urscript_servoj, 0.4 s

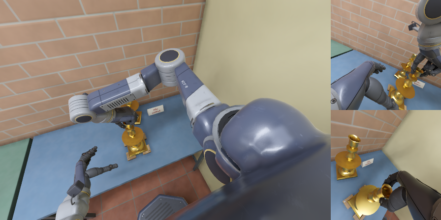R joints 11 90 -103 83 77 -112 157, 466 -115 254, 0 0 -100, 7 -100 0, 27, tips 15 26 124, 24 69 125, 6 68 124, -10 43 56, -22 42 51. L joints -19 -27 0 126 14 -35 51, 386 34 241, 31 -78 -55, -94 -33 -6, 96, tips 15 12 123, 21 -106 124, 4 -106 125, -13 -107 122, -28 -104 102. Torso joints 705. Base. Camera 92 -47 762, 50 -39 -77, -61 -79 0
servoj([0.1965, 1.5644, -1.7925, 1.4542, 1.3474, -1.9466, 2.7361]) # right
rq_move(183) # right
set_thumb([0.015, 0.026, 0.124]) # right
set_index([0.024, 0.069, 0.125]) # right
set_middle([0.006, 0.068, 0.124]) # right
set_ring([-0.010, 0.043, 0.056]) # right
set_little([-0.022, 0.042, 0.051]) # right
servoj([-0.3392, -0.4635, 0.0068, 2.2047, 0.2363, -0.6024, 0.8914]) # left
rq_move(0) # left
set_thumb([0.015, 0.012, 0.123]) # left
set_index([0.021, -0.106, 0.124]) # left
set_middle([0.004, -0.106, 0.125]) # left
set_ring([-0.013, -0.107, 0.122]) # left
set_little([-0.028, -0.104, 0.102]) # left
set_torso([0.705])
set_base([0.000, 0.000, 0.0000])

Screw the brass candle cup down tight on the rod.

servoj([0.1952, 1.6076, -1.8391, 1.4876, 1.3508, -1.8912, 2.6798]) # right
rq_move(220) # right
set_thumb([0.016, 0.029, 0.124]) # right
set_index([0.023, 0.068, 0.125]) # right
set_middle([0.006, 0.067, 0.124]) # right
set_little([-0.021, 0.042, 0.051]) # right
servoj([-0.3408, -0.4630, 0.0098, 2.2022, 0.2402, -0.6011, 0.8889]) # left
set_base([0.000, 0.000, -0.0001])
